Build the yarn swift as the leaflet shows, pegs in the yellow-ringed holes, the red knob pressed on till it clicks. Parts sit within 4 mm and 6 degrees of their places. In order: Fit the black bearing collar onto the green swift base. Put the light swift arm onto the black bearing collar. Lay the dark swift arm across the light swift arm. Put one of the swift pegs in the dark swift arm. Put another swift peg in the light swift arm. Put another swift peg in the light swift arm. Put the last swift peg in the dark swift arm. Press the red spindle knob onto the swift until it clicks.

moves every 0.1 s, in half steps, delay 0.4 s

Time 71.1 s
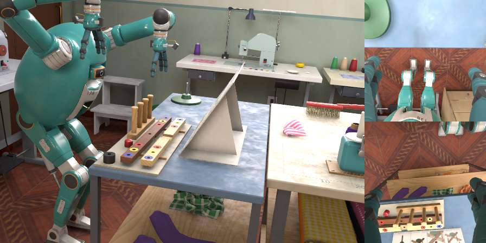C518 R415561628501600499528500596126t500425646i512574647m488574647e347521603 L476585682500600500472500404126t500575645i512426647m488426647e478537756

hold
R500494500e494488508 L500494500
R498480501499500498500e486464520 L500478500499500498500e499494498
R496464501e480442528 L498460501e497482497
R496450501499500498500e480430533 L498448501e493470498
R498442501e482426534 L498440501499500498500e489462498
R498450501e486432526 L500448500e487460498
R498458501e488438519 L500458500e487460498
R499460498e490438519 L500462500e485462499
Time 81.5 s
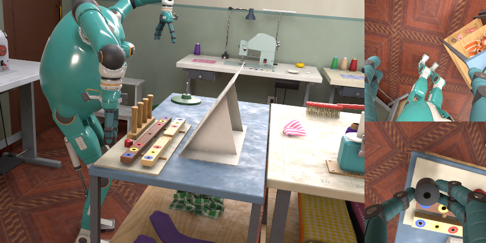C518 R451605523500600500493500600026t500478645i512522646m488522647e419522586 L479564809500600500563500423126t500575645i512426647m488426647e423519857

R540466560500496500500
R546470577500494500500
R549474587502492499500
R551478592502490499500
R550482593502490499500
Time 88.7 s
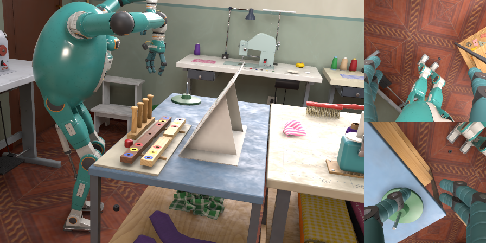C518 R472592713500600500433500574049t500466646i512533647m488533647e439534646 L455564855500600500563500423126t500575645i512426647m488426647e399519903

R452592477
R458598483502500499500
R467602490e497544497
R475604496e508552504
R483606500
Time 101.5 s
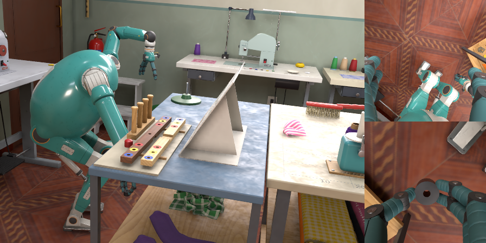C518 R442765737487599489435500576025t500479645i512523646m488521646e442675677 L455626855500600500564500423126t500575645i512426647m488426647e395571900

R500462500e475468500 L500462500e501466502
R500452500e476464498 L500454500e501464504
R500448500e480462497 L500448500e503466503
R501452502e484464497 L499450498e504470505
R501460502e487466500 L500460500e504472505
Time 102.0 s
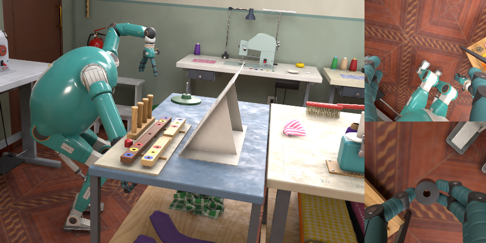C518 R442759737487599489435500576025t500479645i512523646m488521646e438672676 L455620855500600500564500423126t500575645i512426647m488426647e395566899

R502462499e489466500 L500464500499500498500e504476505
R502464499e489464500 L500464500e505476507
R500462500e490464501 L500460500e509476507
R500460500e490464501 L502460499e513478506
R500458500e489464500 L502460499e516486509
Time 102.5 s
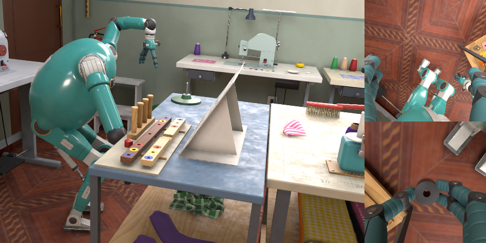C518 R443746737487599489435500576025t500479645i512523646m488521646e433662676 L455607855500600500564500423126t500575645i512426647m488426647e396557900

R501460502e490464501 L500460500e519492510
R503458501501500497500e492462501 L498458501e529510515
R502460499e491462499 L498458501e535516515
R502462499e492462503 L501462502e527508510
R502460499e493462505 L500460500e523496505
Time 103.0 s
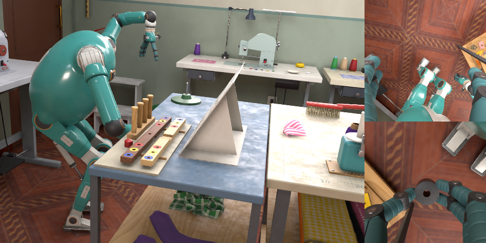C518 R443735737487599489435500576025t500479645i512523646m488521646e430652676 L455596854501600500564499423126t500575645i512426647m488426647e398552902

R500456500e492460503 L500458500e518486502
R500456500e492460503 L500456500e511476500
R501462502e491460505 L500460500e506472500
R500460500e491458505 L500460500e504470501
R502456499e491456505 L498458501e504468499
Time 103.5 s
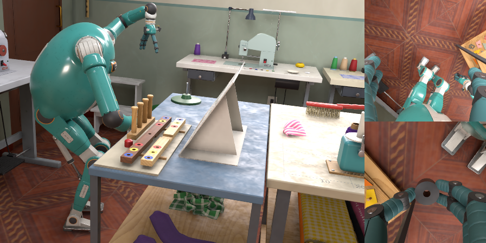C518 R443724737488599489435500576025t500479645i512523646m488521646e428642677 L455585854501600500564499423126t500575645i512426647m488426647e405553905

R502458499e489456506 L500458500501500497500e502468499
R498462501e487456507 L500460500e501468497
R498462501e488454508 L500462500500500500500e501466497
R497464499e484454510 L500466500e499466496
R496470501e482456515 L500472500e497468497
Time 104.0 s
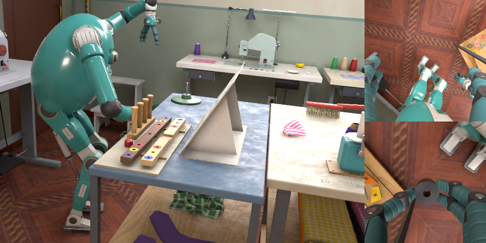C518 R444712737488599489435500576025t500479645i512523646m488521646e426630678 L454573855501600500564499423126t500575645i512426647m488426647e407545905

R494482500e484466514 L500482500501500502500e497478497
R491492499499500503500e486484509
R491500499 L503502501499500503500
hold
L500496500
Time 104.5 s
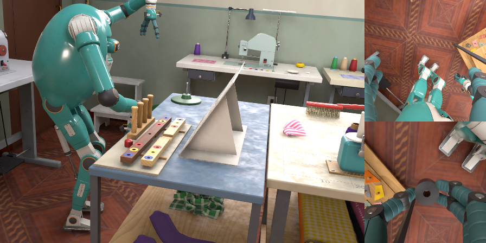C518 R443703737488599490435500576025t500479645i512523646m488521646e422618680 L454564854501600500564500423126t500575645i512426647m488426647e407536904

R504496501
hold
R503492501500498500500
R505478502500492500500
R508462504500484500500
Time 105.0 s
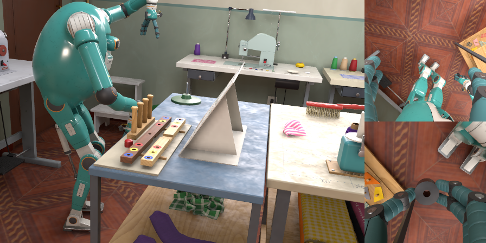C518 R442703737487599489435500576025t500479645i512523646m488521646e420616681 L455564855499600500564500423126t500575645i512426647m488426647e407535904

R509446507500478500500
R512432511500472500500
R514422510500468500500
R517416511501464502500
R517412511501462502500
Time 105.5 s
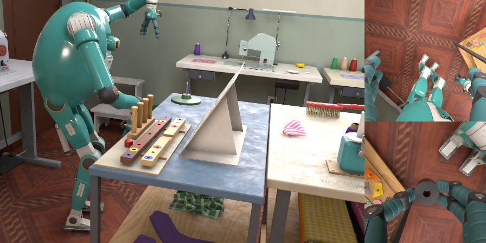C518 R443697738488599488429500570025t500479645i512523646m488521646e421615680 L455564855499600500564500423126t500575645i512426647m488426647e407535904

R517412511498464501500
R515412512498464501500
R515412512500464500500e560448502
R517412511500462500500e573430504
R517414511499462503500e573422508
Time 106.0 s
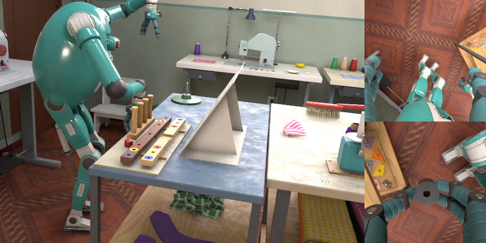C518 R446677740492599486412499547025t500479645i512523646m488521646e431608678 L455564855499600500564500423126t500575645i512426647m488426647e407535904

R515414512499464503500e570416512
R516412509500464500500e559420511
R517414511500464500500e553416513
R517414511501464502500e548416515
R519412510501464502500e543408513
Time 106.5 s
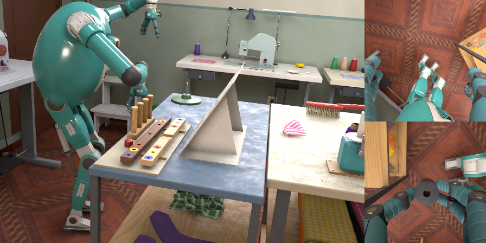C518 R451651744498599483400499509025t500479645i512523646m488521646e447593679 L455564855499600500564500423126t500575645i512426647m488426647e407535904

R522414509500464500500e533412510
R530412508500464500500e524422507
R535414505499464503500e515432501
R543414502499462503500e511416496
R549412502500464500500e506410492
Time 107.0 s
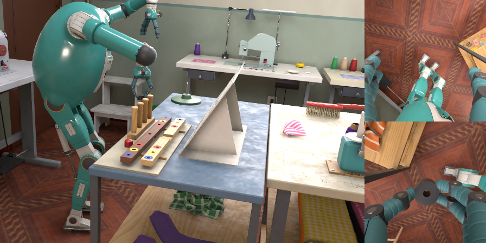C518 R455627747504599484403500475025t500479645i512523646m488521646e462569682 L455564855499600500564500423126t500575645i512426647m488426647e407535904

R553414500500464500500e499428490
R554420498500464500500e496446489
R554426496500468500500
R545436497500472500500
R535448498500478500500
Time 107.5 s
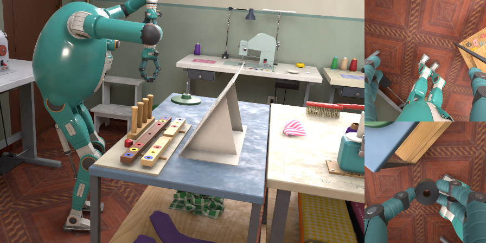C518 R466603748509599486418499443025t500479645i512523646m488521646e466547682 L455564855500600500564500423126t500575645i512426647m488426647e407535904

R523466500500486500500
R511486500
R502496499499498498500
R500500500
hold
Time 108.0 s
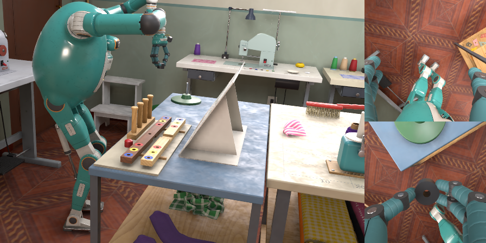C518 R478586747512599488435499424025t500479645i512523646m488521646e465535680 L455564855500600500564500423126t500575645i512426647m488426647e407535904

B500499500
B502496500
B505490500
B507484500
B509479499
B512475499
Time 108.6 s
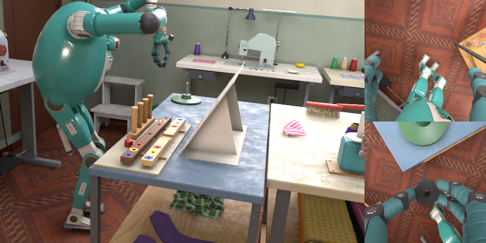C518 R479585747513598488437499423025t500479645i512523646m488521646e465534680 L455564855500600500564500423126t500575645i512426647m488426647e407535904

B513471500
B514468500
B516466499
B516465499
B516464499
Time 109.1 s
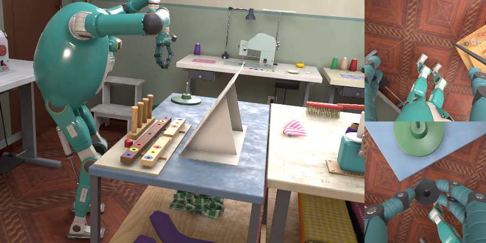C518 R483585738513598488436499423025t500479645i512523646m488521646e469534671 L460564845500600500563500423126t500575645i512426647m488426647e412535895

B516465500
B515467500
B514469499
B512473499
B510477500
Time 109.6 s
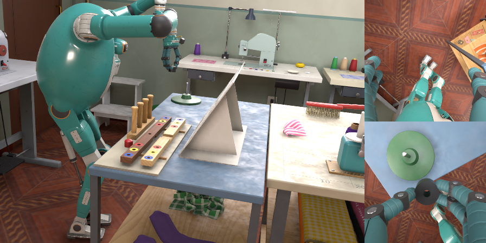C518 R493585720513598488436499423025t500479645i512523646m488521646e479534652 L470564827499600500563500423126t500575645i512426647m488426647e422535877

B508482500
B506488500
B503493500
hold
hold
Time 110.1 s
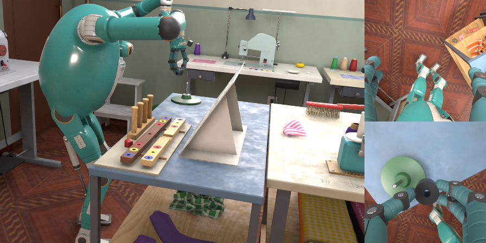C518 R501585705513598488436499423025t500479645i512523646m488521646e487534637 L477564812499600500563500422126t500575645i512426647m488426647e430535861

hold
hold
hold
hold
hold
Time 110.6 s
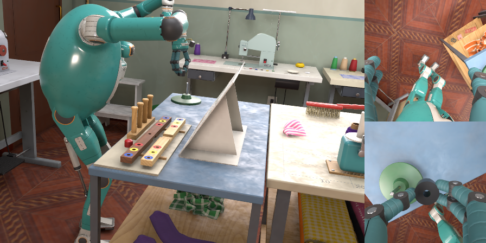C518 R503585700513598488436499423025t500479645i512523646m488521646e488534633 L479564808500600500563500422126t500575645i512426647m488426647e432535858

R504496511e502484512
R511492526e506472523
R520498540e511482538
R524510551
R527518558
